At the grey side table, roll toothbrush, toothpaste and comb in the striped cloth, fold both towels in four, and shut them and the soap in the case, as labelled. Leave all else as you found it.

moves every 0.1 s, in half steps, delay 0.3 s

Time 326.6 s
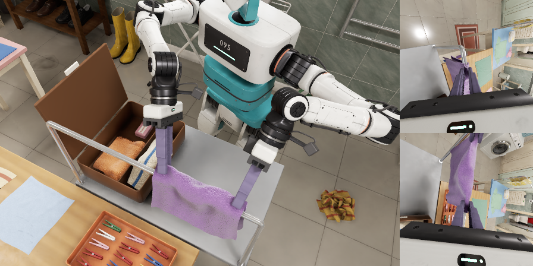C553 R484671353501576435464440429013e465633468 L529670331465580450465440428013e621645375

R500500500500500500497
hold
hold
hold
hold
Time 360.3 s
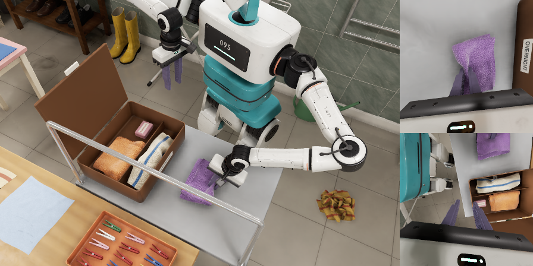C553 R483699462500600500430500428041e433629519 L522760391474596513414471542013e608669368

L484452509497502495500
L481448510495500493500
L481450510497500492500
L479452508497500492500
L479456505497500492500
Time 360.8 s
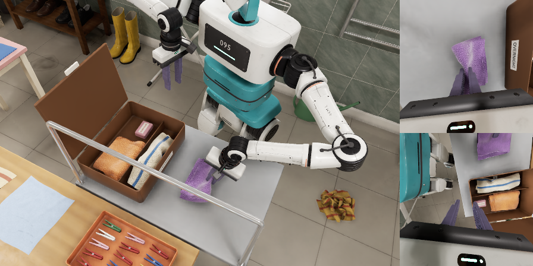C553 R482699462500600500430500428041e433629519 L519750393477597511414474543013e604665367

L479458505497500495500
L478458507497500495500
L478458507497500492500e455472497
L479462505497502492500
L487478502
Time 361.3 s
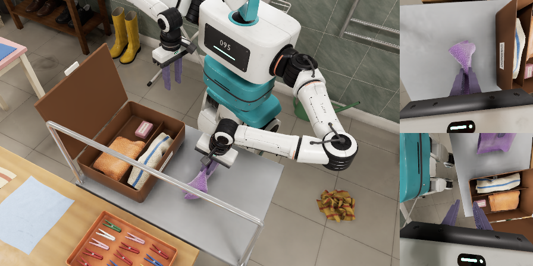C553 R482699462500600500430500428041e433629519 L513737395483598508412481544013e594661365

L496492502
hold
hold
hold
hold
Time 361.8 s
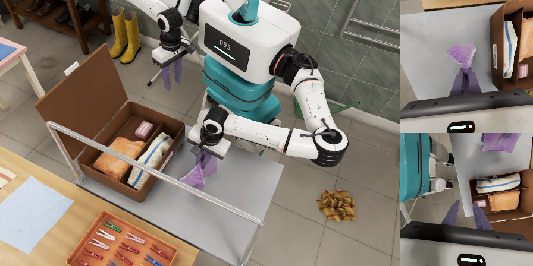C553 R483699462500600500430500428041e433629519 L510731396488599506412486545013e588657365

hold
hold
hold
hold
hold
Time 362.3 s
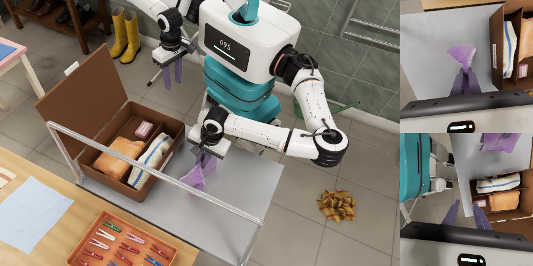C553 R483699462500600500430500428041e433629519 L510731396487599506412486545013e588657365

hold
hold
hold
hold
hold
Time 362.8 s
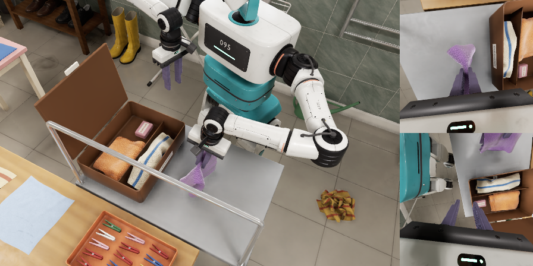C553 R482699462500600500430500428041e433629519 L510731396487599507412486545013e588657365

hold
hold
hold
hold
hold
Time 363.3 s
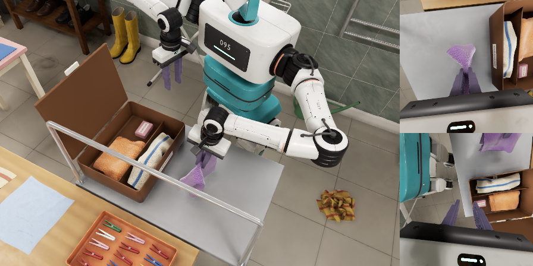C553 R482699462500600500430500428041e433629519 L510731396487599506412486545013e588657365

hold
hold
hold
hold
hold
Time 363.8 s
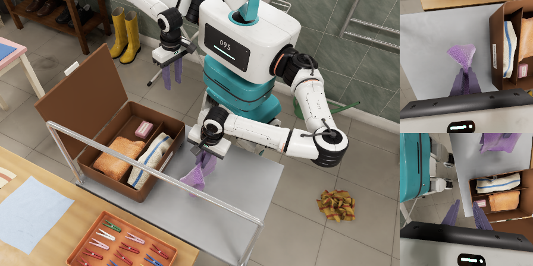C553 R482699462500600500430500428041e433629519 L510731396487599506412486545013e588657365

hold
hold
hold
L483486501499500499500
L466470505
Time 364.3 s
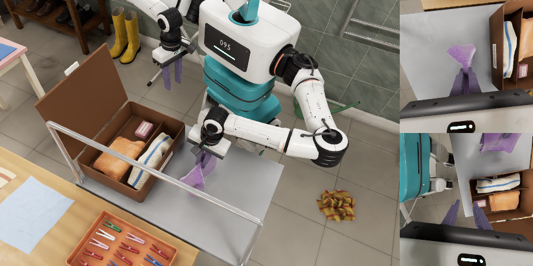C553 R483699462500600500430500428041e433629519 L510731396487599506412486545013e588657365

L458464505497498497500
L458464505
L459464507500500497500
L459464507
L458466505499500499500
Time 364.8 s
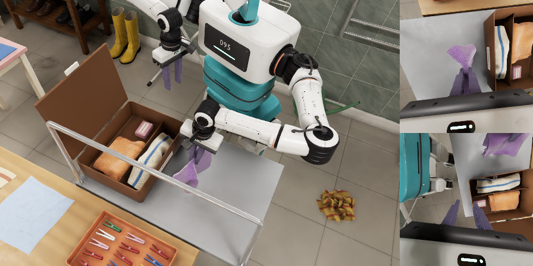C553 R482699462500600500430500428041e433629519 L501724397489599505411488544013e579654366

L455468505
L449480508499500499500
L440494513499500499500
L436504518499500499500
L436504518e435494528
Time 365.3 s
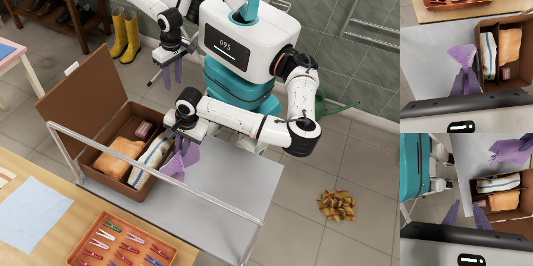C553 R483699462500600500430500428041e433629519 L489715399491599505411489544013e566650369

L436504515
L436502515
L434502516499500499500
L436504518
L446516516497500503500
